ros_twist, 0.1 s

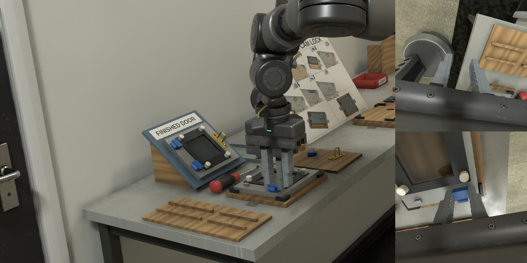R 492 89 36, 0 1 -100, -87 49 1, 25. L 469 283 120, 0 0 -100, 87 -49 0, 31. Base. Camera 395 1465 560, 18 -95 -27, -98 -16 -11

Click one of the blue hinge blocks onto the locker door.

right_twist: {linear: {x: -0.001, y: 0.000, z: 0.000}, angular: {x: -0.04, y: -0.06, z: -0.01}}
right_gripper: {position: 0.035}
left_twist: {linear: {x: 0.000, y: 0.000, z: 0.000}, angular: {x: 0.00, y: 0.00, z: 0.00}}
left_gripper: {position: 0.031}
cmd_vel: {linear: {x: 0.000, y: 0.000}, angular: {z: 0.00}}
